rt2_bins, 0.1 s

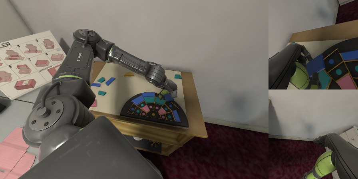R 520 -206 257, 0 0 -100, 100 0 0, 96, tips 15 -12 123, 21 106 124, 4 106 125, -13 107 122, -28 104 102. L 460 174 67, 0 0 -100, -96 30 0, 20, tips 17 -22 107, 17 -70 108, 6 -45 63, -10 -42 56, -22 -42 51. Base. Head 44 49. Camera 78 55 536, 47 46 -75, 70 -72 0

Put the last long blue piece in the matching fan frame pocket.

0 128 128 128 128 128 128 0 128 128 128 128 128 128 128 128 128 128 128 128 128 128 128 126 118 124 129 128 133 242 128 128 128 128 128 128 128 128 128 128 128 128 128 128 128 128 128 128 128 128
